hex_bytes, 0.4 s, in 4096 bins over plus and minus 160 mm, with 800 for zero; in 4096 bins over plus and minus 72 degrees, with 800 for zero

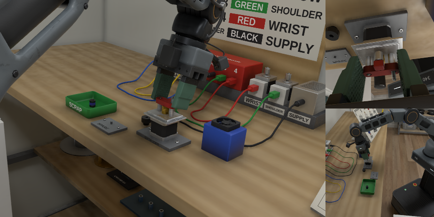R 31 229 651, -23 95 -22, 70 1 -72, 45. Camera 1193, 3 36 93, 100 -7 0

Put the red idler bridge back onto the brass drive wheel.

8007FF800800800800618
